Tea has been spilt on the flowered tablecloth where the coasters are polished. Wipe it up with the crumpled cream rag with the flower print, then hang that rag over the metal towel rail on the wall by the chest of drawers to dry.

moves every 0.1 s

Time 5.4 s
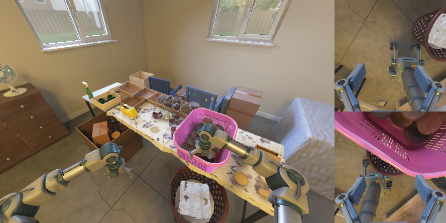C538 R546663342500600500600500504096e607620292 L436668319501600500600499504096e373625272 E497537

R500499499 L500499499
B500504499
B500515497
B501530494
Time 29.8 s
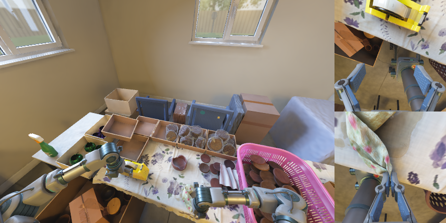C538 R541714290500600497600501505002e616645280 L436668319501600500600499504096e373625272 E497537

R536499487
R529499490
R520499492
R512499494
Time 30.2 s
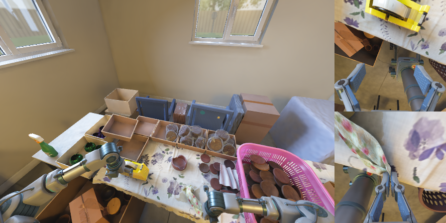C538 R552714286500600496600500505002e626642269 L436668319501600500600499504096e373625272 E497537

R505499497
hold
R500499499
hold
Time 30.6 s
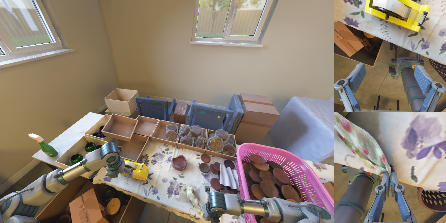C538 R553714286500600496600500505002e627641267 L436668319501600500600499504096e373625272 E497537

hold
R506499508
R512499518
R515499526
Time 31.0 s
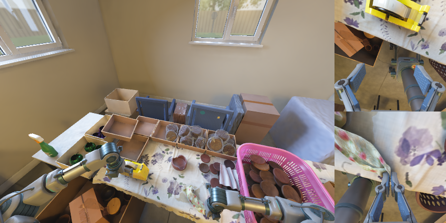C538 R556714291500600496600500505002e628640266 L436668319501600500600499504096e373625272 E497537

R515499531
R513499534e498494506
R510500534
R506499535
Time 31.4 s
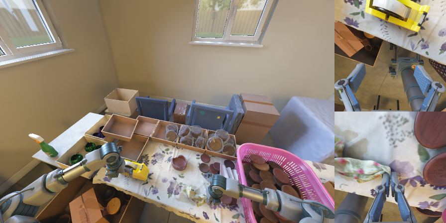C538 R561715306500600496600500505002e628638268 L436668319501600500600499504096e373626272 E497537

R501499535
R493499534
R485499531
R476499524
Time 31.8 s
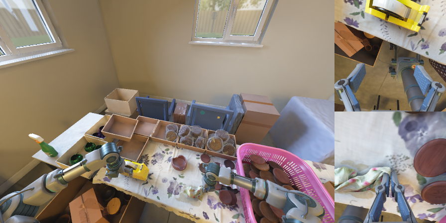C538 R557715320500600496600500505002e621640276 L436668319501600500600499504096e373625272 E497537

R469498515e476504526
R465498507e475504524
R463499502e475505522
R463499499
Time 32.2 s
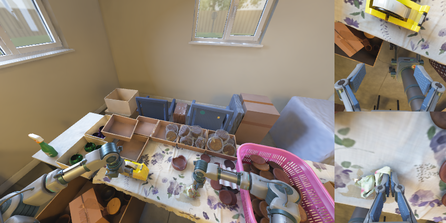C538 R542715323500600496600500505002e611641286 L436668319501600500600499504096e373625272 E497537

R463499496501500500500
R463498495
R463499495
R464499497
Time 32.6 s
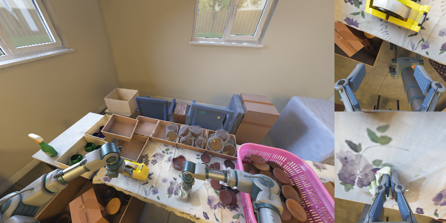C538 R526715322501600497600499505002e600644294 L436667319501600500600499504096e373625272 E497537

R464499500
R464498504e468502515
R464498505e467501514
R465499499e469503511
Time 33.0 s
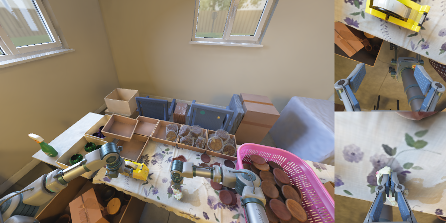C538 R511715324501600497600499505002e586646300 L436668319501600500600499504096e373625272 E497537

R468499490
R476498479
R487499470
R501499467
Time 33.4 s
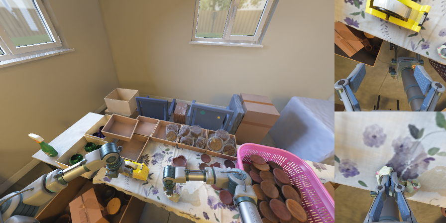C538 R502715314501600497600499505002e579648302 L436668319501600500600499504096e374625272 E497537

R514499469
R526499479
R534499490e531494490
R538499496
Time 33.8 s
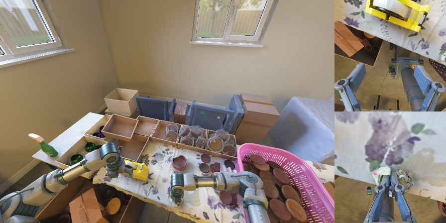C538 R513715307500600497600500505002e589648299 L436668319501600500600499504096e373625272 E497537

R538499499
R537499499
R537499500
R538499502
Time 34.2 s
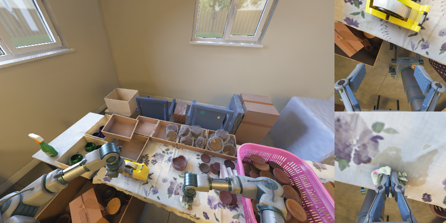C538 R529715307500600497600500505002e604645291 L436668319501600500600499504096e373625272 E497537

R538499504
R537499506
R536499506
R536499505e521490482
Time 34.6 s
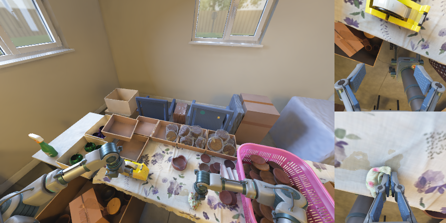C538 R545715309500600497600500505002e615642282 L436668319501600500600499504096e373625272 E497537

R537499504
R537499502
R536499500
R531499498
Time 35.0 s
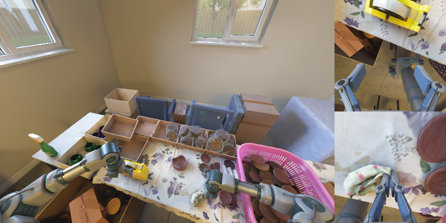C538 R561715310500600497600500505002e625638272 L436668319501600500600499504096e373625272 E497537

R524499498
R513499498
hold
hold
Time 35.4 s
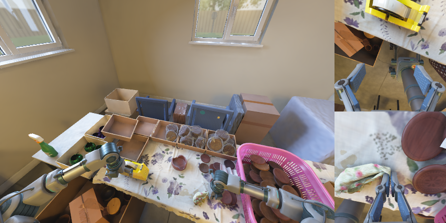C538 R565715310500600497600500505002e628637268 L436668319501600500600499504096e373625272 E497537

hold
hold
R495498491
R489498481
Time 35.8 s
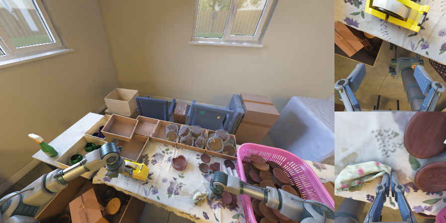C538 R564715307500600497600500505002e628637268 L436668319501600500600499504096e373625272 E497537

R484499476
R479499476
R472499481e488506516
R468499488e482506523
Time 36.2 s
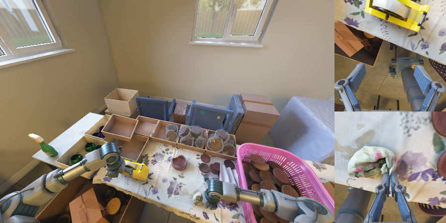C538 R553715299500600497600500505002e625640271 L436668319501600500600499504096e373625272 E497537

R466498496
R466498502
R467499508
R468499512
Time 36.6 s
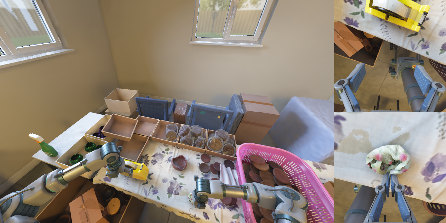C538 R539715301501600497600499505002e615643282 L436668319501600500600499504096e373626272 E497537

R469498514
R469498515
R469499515e471503521
R469499514e471502520
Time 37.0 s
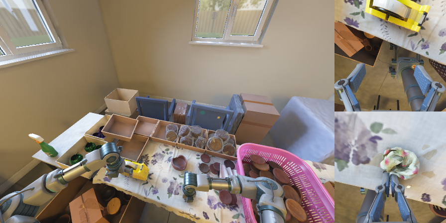C538 R526715308501600496600499505002e603646291 L436668319501600500600499504096e373625272 E497537

R469498512e470503518
R469498511e470504516
R470498514e470503514
R472498518
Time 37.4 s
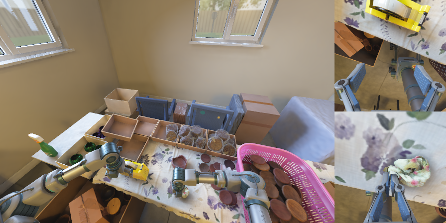C538 R513714314501600496600499505002e590647298 L436667319501600500600499504096e373625272 E497537

R476498523
R482499526
R495499526
R509498523
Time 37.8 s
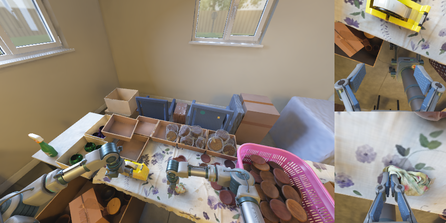C538 R507715325501600496600499505002e581647302 L436668319501600500600499504096e374625271 E497537

R522498514
R531499503
R535499493e529495489
R534499488
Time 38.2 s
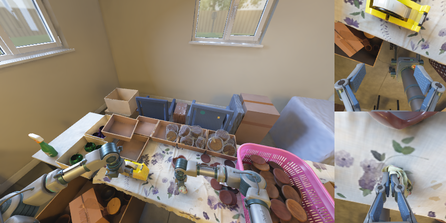C538 R520715326500600497600500505002e591646299 L436668319501600500600499504096e373626272 E497537

R533498486
R533499486
R533499489
R534500492
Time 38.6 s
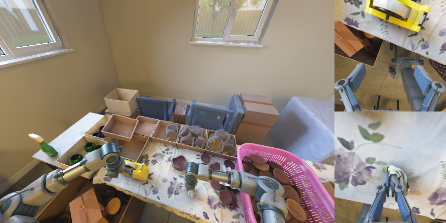C538 R534715321500600497600500505002e604644292 L436668319501600500600499504096e373626272 E497537

R535499494
R535499495
R534499496e522492483
R534499495
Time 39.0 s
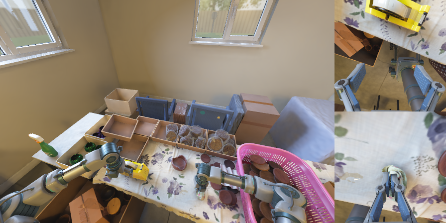C538 R548715319500600497600500505002e615642283 L436668319501600500600499504096e373625272 E497537

R534499494
R533499493
R528499493
R522499494
